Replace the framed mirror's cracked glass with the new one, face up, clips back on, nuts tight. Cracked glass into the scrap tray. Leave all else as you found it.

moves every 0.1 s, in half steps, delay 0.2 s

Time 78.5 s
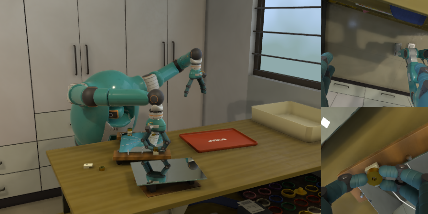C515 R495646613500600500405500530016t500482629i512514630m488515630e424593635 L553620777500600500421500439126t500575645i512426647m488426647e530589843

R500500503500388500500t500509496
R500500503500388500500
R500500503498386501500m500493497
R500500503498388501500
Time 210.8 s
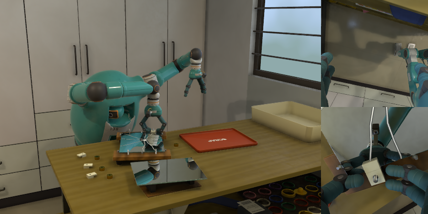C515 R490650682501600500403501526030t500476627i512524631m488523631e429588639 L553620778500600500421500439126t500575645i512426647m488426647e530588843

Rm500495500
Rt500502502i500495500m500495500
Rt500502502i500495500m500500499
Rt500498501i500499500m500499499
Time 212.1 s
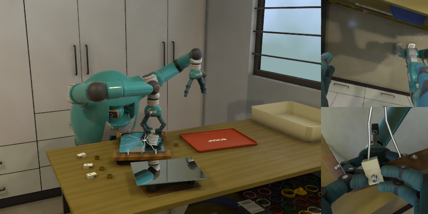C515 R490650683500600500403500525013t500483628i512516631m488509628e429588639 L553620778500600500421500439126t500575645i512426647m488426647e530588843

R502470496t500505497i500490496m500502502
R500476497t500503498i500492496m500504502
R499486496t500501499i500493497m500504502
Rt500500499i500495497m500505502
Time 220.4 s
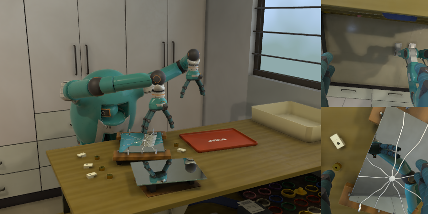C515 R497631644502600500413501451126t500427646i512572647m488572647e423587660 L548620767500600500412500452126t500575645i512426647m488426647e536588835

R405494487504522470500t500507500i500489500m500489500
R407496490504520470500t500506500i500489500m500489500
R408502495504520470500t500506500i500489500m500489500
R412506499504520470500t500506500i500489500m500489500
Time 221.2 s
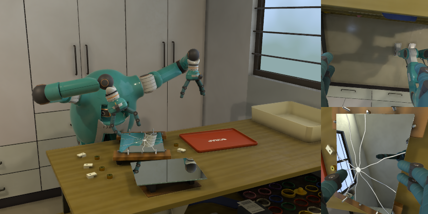C515 R461630639543590497412542478079t500448646i512543647m488544647e363593645 L548620767500600500412500452126t500575645i512426647m488426647e536588835

R459512504510502465500t500509500i500488500m500488500
R459514504510504465500t500509500i500488500m500487500
R458516507510504465500t500511500i500488500m500487500
R457516508510502465500t500512500i500494500m500494500
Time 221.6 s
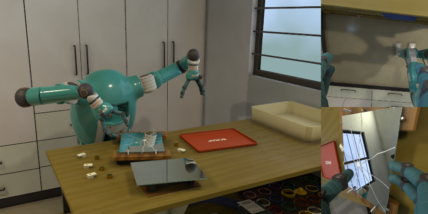C515 R452632640565576502425564484054t500458646i512529647m488530647e341598652 L548620767500600500412500452126t500575645i512426647m488426647e536588835

R460516508510502465500t500513500i500495500m500495500
R461518507510502465500t500514500
R464518507508504469500t500504499i500495499m500495499
R467518507508504472500t500512495i500489496m500489496
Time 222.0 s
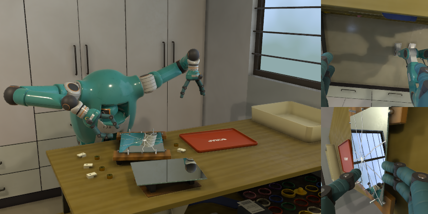C515 R444635642582557505444582491031t500472646i512519647m488520647e325597663 L548620767500600500412500452126t500575645i512426647m488426647e536588835

R477514504504502480500t500505498i500497499m500497499
Rt500510497i500495498m500495498
R500502500500500497500t500498502i500506502m500505502
R501500502
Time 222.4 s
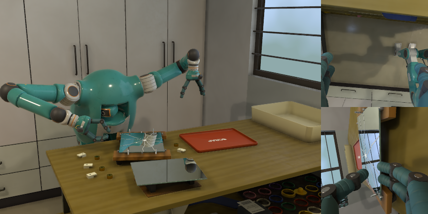C515 R437638644592539505461592497011t500483643i512511645m488512645e318596670 L548620767500600500412500452126t500575645i512426647m488426647e536588835

hold
hold
hold
hold
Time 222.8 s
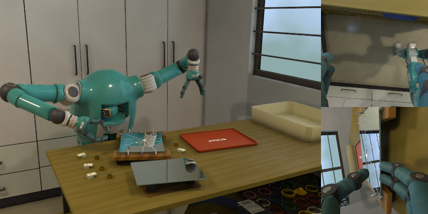C515 R437638644593537505463593498017t500482645i512517646m488516647e317596670 L548620767500600500412500452126t500575645i512426647m488426647e536588835

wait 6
R514520501500500494500
R528538502501500486500
R533546501501500483500
R531542502501500486500
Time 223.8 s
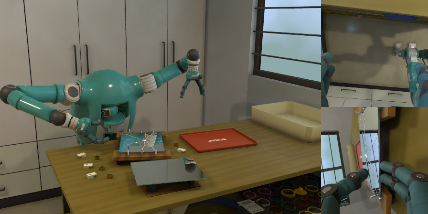C515 R439641644594535506465594498018t500482645i512517647m488516647e318598669 L548620767500600500412500452126t500575645i512426647m488426647e536588835

R520526501501500492500
hold
R500500500
hold
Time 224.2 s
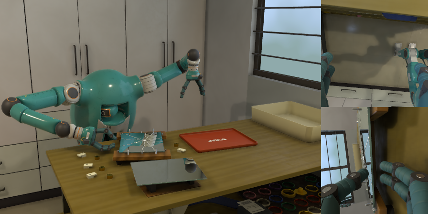C515 R444647644596526506474597499018t500482645i512517647m488516647e320613665 L548620767500600500412500452126t500575645i512426647m488426647e536588835

hold
hold
R513502500
R526502499
R534502500
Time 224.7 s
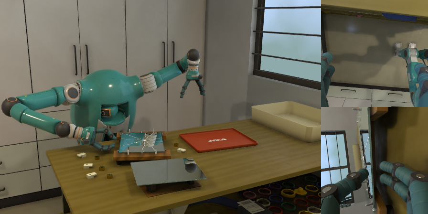C515 R445647644596526506474597499018t500482645i512517647m488516647e320613665 L548620767500600500412500452126t500575645i512426647m488426647e536588835

R538502501
R539500503
R541500502
R541500502499500498500
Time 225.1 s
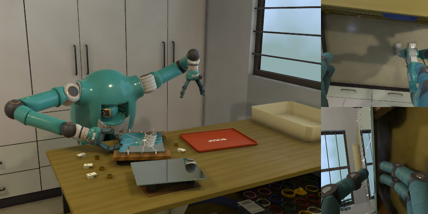C515 R452648644596526506474597499018t500482645i512517647m488516647e325615661 L548620767500600500412500452126t500575645i512426647m488426647e536588835

R537500503
R523500502
hold
hold
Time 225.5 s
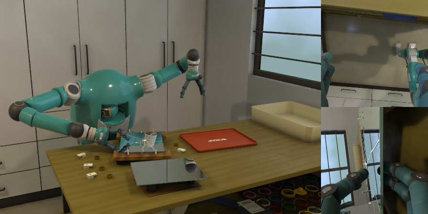C515 R460648645597525506475597498018t500482645i512517647m488516647e332616656 L548620767500600500412500452126t500575645i512426647m488426647e536588835

Rt500503500i500496500m500496500
Rt500504500i500495500m500495500
Rt500504500i500495500m500495500
Rt500504500i500495500m500495500
Rt500504500i500495500m500495500
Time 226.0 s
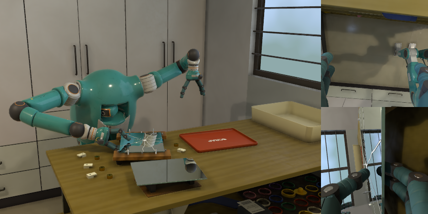C515 R461648645597526506475597498012t500485645i512514647m488513647e333615656 L548620767500600500412500452126t500575645i512426647m488426647e536588835

Rt500504500i500495500m500495500
Rt500504501i500494500m500497500
Rt500504500i500500499m500500499
Rt500502500
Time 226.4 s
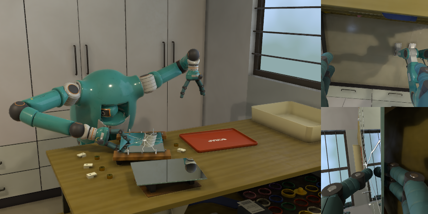C515 R460648645596526506474597498003t500489645i512510647m488509647e333615656 L548620767500600500412500452126t500575645i512426647m488426647e536588835

Rt500510495i500490496m500489496
Rt500520489i500480491m500480491
Rt500526483i500473487m500474487
Rt500526483i500475487
R500496500
R503484500500500494500
R503470500501500489500
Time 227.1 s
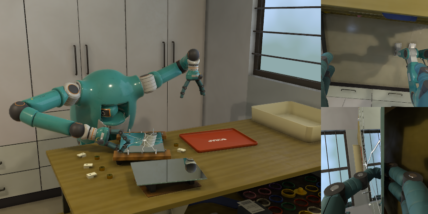C515 R461648645597526506475597498000t500493644i512508647m488507646e333616656 L548620767500600500412500452126t500575645i512426647m488426647e536588835

R506464500501500486500
R507460502501500483500
R508458501501500483500
R511460501500500484500
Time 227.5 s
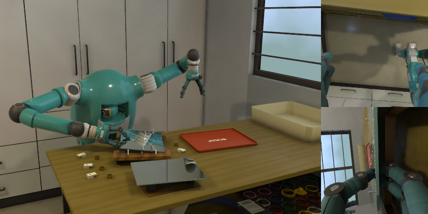C515 R461643645598519506481598499000t500493644i512507646m488507646e332618657 L548620767500600500412500452126t500575645i512426647m488426647e536588835

R510458499501500486500
R507456502501500489500i500478489m500478489
R500450500499502493500
R496440498
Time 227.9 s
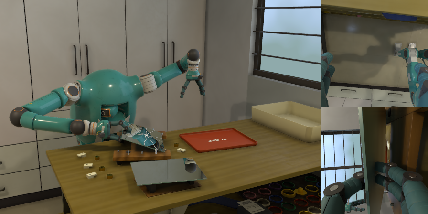C515 R463634645599509506491600500000t500491645i512506646m488506646e332623657 L548620767500600500412500452126t500575645i512426647m488426647e536588835

R493434498500500500500
R493436501t500529481i500480489m500479489
R494440500500500500500
R494448500
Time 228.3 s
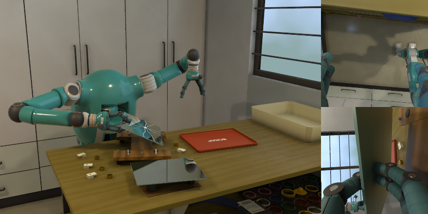C515 R462623645600507505493600499000t500490646i512506646m488506646e331615657 L548620767500600500412500452126t500575645i512426647m488426647e536588835

R496470498
hold
hold
hold
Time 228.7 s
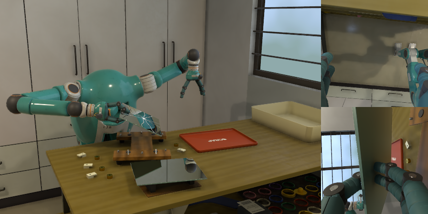C515 R461613645599509506491600499000t500490646i512506645m488506646e330607658 L548620767500600500412500452126t500575645i512426647m488426647e536588835

hold
hold
R501496502i500480490m500480490
R503496503
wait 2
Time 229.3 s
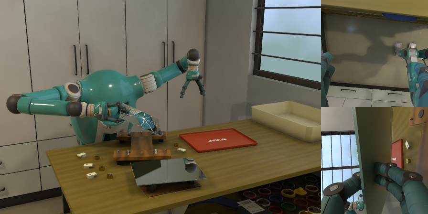C515 R461613644599508506492600499000t500490646i512506645m488506646e330607658 L548620767500600500412500452126t500575645i512426647m488426647e536588835

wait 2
B500503501
Rt500530480i500481491 B499506501
B498509502
B498512502
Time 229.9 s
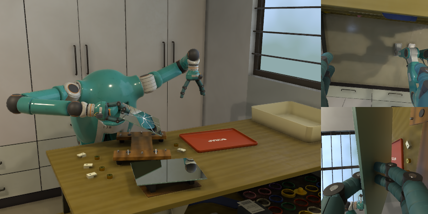C515 R461613645599508506492600499000t500490646i512506645m488506646e330607658 L548620767500600500412500452126t500575645i512426647m488426647e536588835

B497515503
R503498500 B497518503
B496521504
B496524504
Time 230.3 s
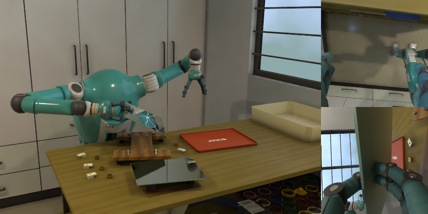C515 R466613648599508506492600499000t500490645i512506645m488506646e335607660 L552620771500600500413500451126t500575645i512426647m488426647e539588839

B495526504
B495528505
B494530506
B494532506
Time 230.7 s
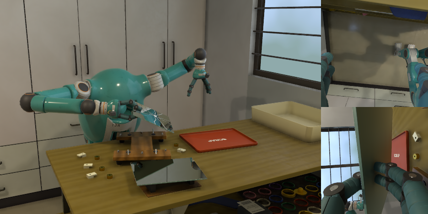C515 R476613655599508507492600499000t500490645i512506645m488506646e344607666 L560620779500600500413500450126t500575645i512426647m488426647e547588847

B494534506
B494536506
Rt500530479m500481491 B493537507
B493538507
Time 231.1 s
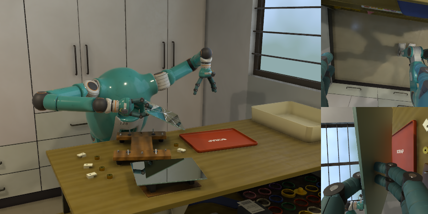C515 R489613665599508509492600499000t500490645i512506645m488506646e357607673 L571620790500600500414500449126t500575645i512426647m488426647e556588858

B493539507
B493540507
B492540507
B492540507
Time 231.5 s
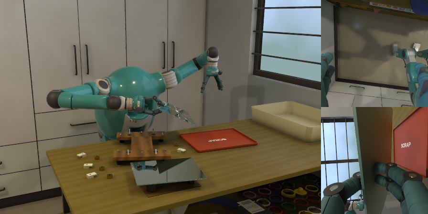C515 R504613677599508511492600499000t500490645i512506646m488506646e372607682 L583620804500600500415500447126t500575645i512426647m488426647e567588871

B492539508
B493539508
Rt500531478i500482492 B493538507
B493538506
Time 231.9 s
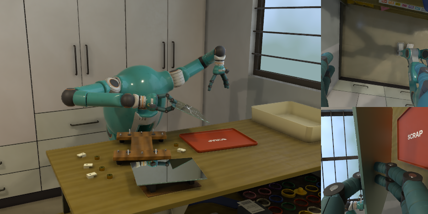C515 R519613690599508513492600499000t500490645i512506646m488506646e387607692 L596620819500600500416500445126t500575645i512426647m488426647e578588886

B493537507
B494536507
B494535506
B494533505
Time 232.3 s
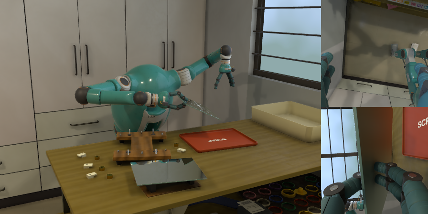C515 R534613703598509515492600498000t500491645i512506646m488506646e402607702 L608620833500600500418500443126t500575645i512426647m488426647e589588899

B494530505
B495527505
B495525505
B496524505
